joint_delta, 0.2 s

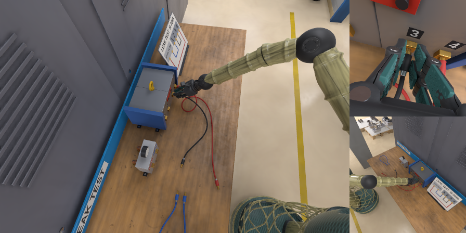R joints 121 45 13 84 2 1 127, 923 -560 81, 70 7 -71, 10 -100 0, 17. Torso joints 713. Base. Camera 669 46 1066, 20 -40 -89, -94 -33 -6

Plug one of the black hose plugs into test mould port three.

R489498511486501498499484 B500500500
